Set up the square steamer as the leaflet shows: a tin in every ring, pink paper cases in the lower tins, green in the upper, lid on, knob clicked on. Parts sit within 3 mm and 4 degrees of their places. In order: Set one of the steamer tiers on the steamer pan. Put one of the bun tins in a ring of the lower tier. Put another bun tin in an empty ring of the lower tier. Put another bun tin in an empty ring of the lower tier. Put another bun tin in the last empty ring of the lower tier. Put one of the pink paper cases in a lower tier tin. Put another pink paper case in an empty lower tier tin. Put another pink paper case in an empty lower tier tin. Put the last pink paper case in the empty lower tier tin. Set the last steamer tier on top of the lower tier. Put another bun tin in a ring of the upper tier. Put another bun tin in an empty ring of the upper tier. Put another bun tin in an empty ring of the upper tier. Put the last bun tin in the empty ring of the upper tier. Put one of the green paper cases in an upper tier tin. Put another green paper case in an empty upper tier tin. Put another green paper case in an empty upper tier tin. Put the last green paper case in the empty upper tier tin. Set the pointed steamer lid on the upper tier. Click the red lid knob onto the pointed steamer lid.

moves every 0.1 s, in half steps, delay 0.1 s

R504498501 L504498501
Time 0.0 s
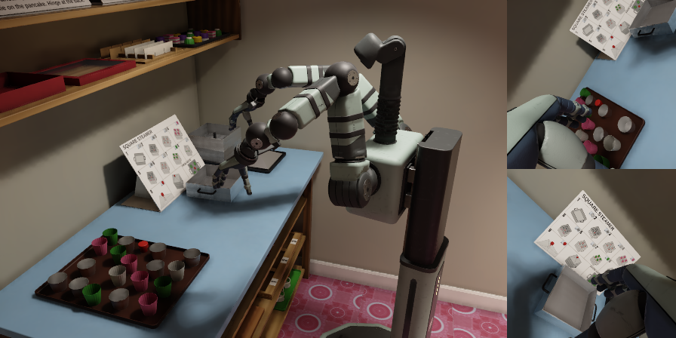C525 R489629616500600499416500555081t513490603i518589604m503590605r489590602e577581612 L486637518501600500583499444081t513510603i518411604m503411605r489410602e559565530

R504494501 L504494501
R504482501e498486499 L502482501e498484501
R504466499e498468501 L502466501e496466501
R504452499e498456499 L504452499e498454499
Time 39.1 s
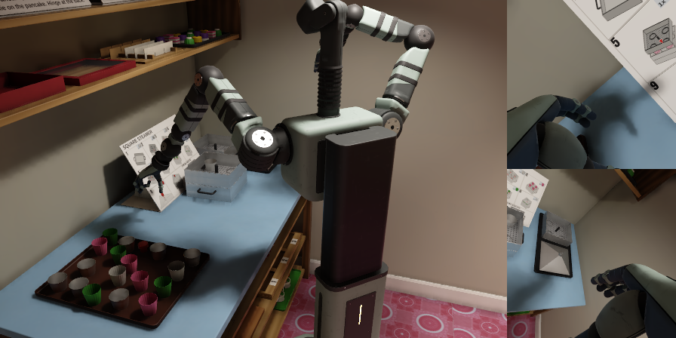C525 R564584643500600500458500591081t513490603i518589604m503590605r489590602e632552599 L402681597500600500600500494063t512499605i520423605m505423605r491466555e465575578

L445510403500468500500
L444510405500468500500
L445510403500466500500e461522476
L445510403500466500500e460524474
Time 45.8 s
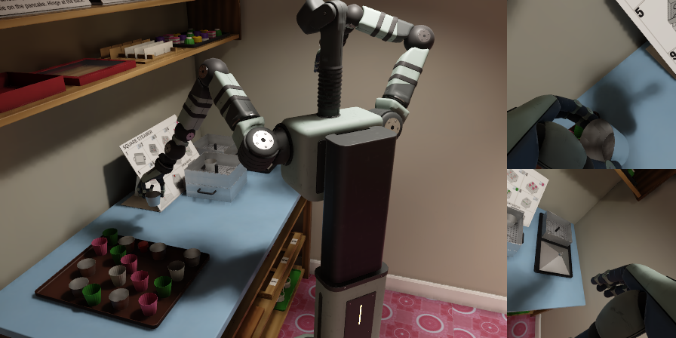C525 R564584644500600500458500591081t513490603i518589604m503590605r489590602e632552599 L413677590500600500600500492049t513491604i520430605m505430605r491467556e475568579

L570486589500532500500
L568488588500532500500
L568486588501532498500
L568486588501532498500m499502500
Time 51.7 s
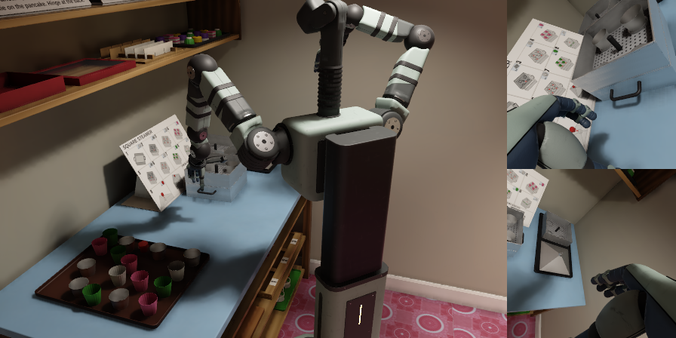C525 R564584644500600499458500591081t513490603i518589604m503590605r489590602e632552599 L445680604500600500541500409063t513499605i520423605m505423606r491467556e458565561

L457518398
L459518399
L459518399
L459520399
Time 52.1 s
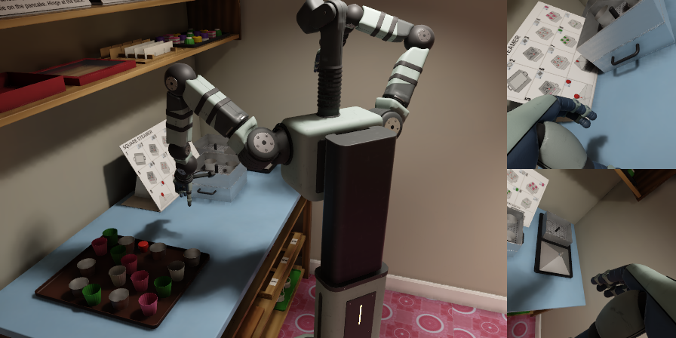C525 R564584643500600500458500591081t513490603i518589604m503590605r489590602e632552599 L436684583500600501541501409063t513499605i520423605m505423606r491467556e445569544

L458520400
L457518398498500499500
L458518400
L460518401
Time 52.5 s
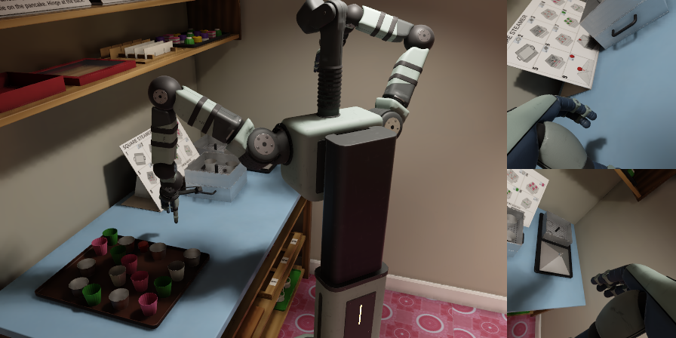C525 R564584643500600500458500591081t513490603i518589604m503590605r489590602e632552599 L428688565500600500541500409063t513499605i520423605m505423606r491467556e441573533

L465518413
L471518427
L482520455
L493520479
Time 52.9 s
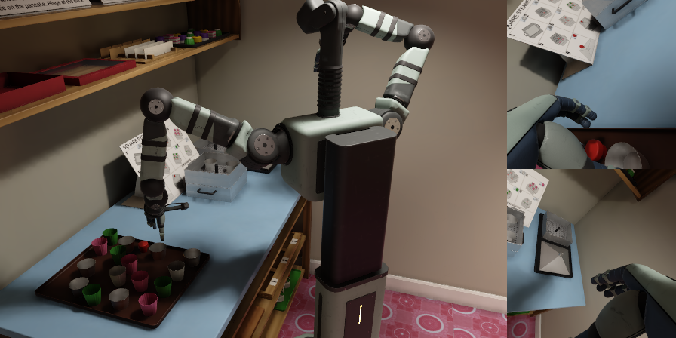C525 R564584643500600500458500591081t513490603i518589604m503590605r489590602e632552600 L419692545500600500541500409063t513499605i520423605m505423606r491467556e437580522

L500512494
hold
hold
hold
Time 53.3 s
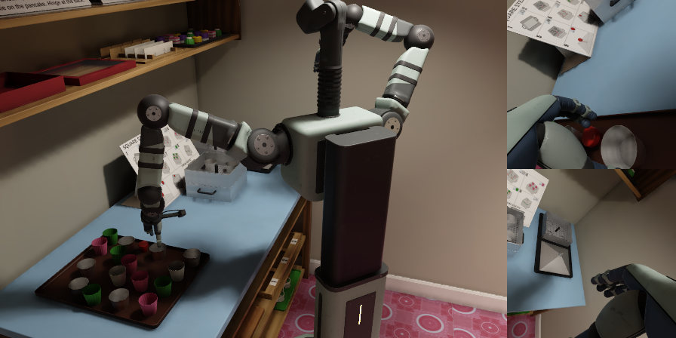C525 R564584644500600500458500591081t513490603i518589604m503590605r489590602e632552600 L419695544500600500541500409063t513499605i520423605m505423606r491467556e436582521

hold
hold
L504498501
L506498502
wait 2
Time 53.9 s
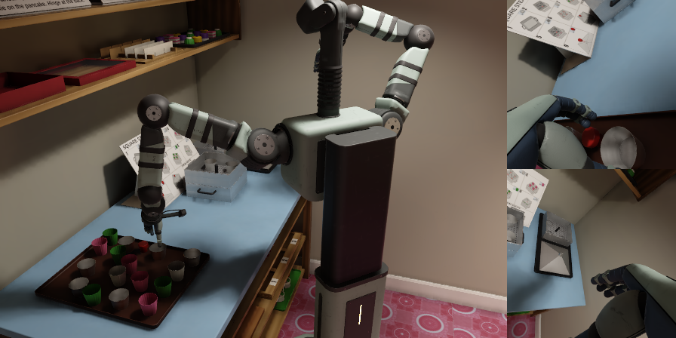C525 R564584643500600500458500591081t513490603i518589604m503590605r489590602e632552600 L419695544500600500541500409063t513499605i520423605m505423606r491467556e436581522

hold
L503516497
L503532497
L504540495
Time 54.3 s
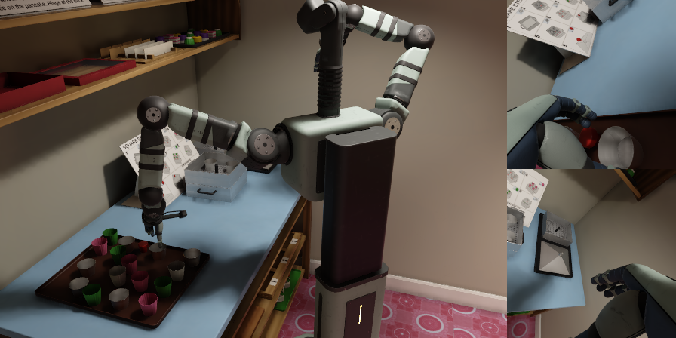C525 R564584643500600500458500591081t513490603i518589604m503590605r489590602e632552600 L419698544500600500541500409063t513499605i520423605m505423606r491467556e435585520

L503534497t500498500i500502500m500502500
L503524497t500495500i500506500m500505500
L502514499
Lt500495500i500505500m500505500
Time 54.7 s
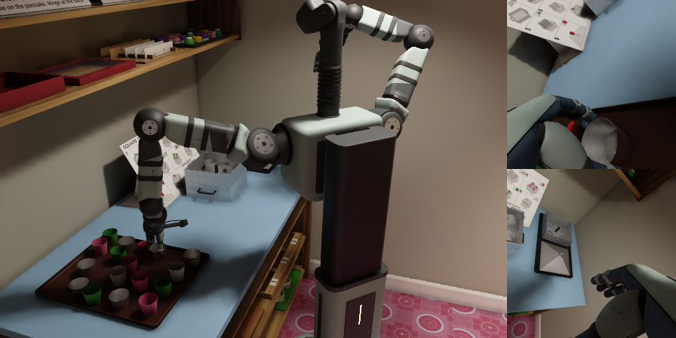C525 R563584643500600500458500591081t513490603i518589604m503590605r489590602e632552600 L420704543500600500541500409057t513496605i520427605m505426606r491467556e433589518

L504500499i500502500m500501499
Lt500493500i500504500m500503499r500500498
L502498499t500498500i500501500m500501500r500499500
Lt500496500i500502500m500503500
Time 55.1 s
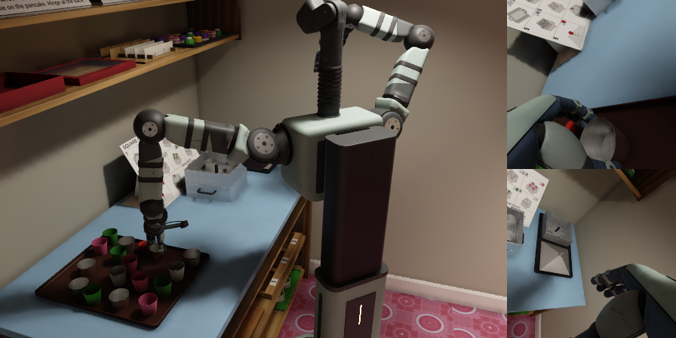C525 R564584643500600500458500591081t513490603i518589604m503590605r489590602e632552600 L420704543500600500541500409049t513491605i520430605m505429605r491466555e433590517

L502494499t500492500i500505500m500505500r500500498
L502476499t500491499
L504454501t500493500
L507428512t500495500i499503500r500500498
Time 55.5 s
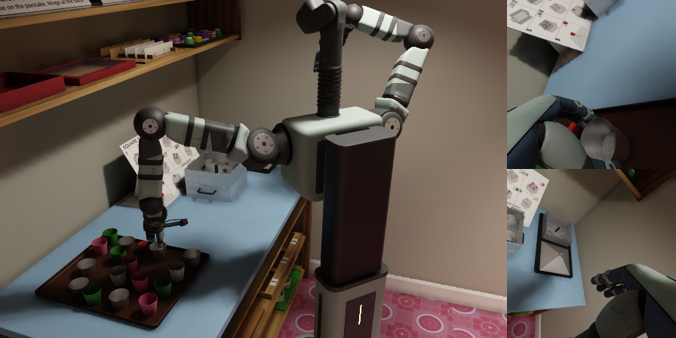C525 R563584643500600500458500591081t513490603i518589604m503590605r489590602e632552600 L420700543500600500541500409047t513491605i520432605m505430605r491466553e434586520

L514416525t500497500i499502500m500503500r500500498e535422537
L526430553t500497500m500502500r500499498
L539456580t500498500i500501500m500501500r500499499
L546472594r500500501
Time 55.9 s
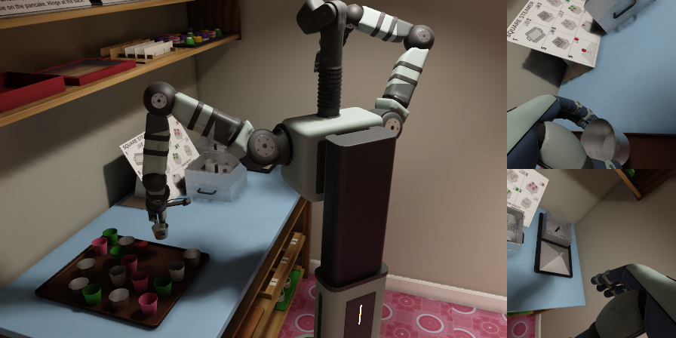C525 R564584643500600500458500591081t513490603i518589604m503590605r489590602e632552599 L424686554500600500541500409048t513492605i520432605m505431606r491465551e441572529

L545476596t500498500
L544478598r500500502
L545478596t500498500
L547476597
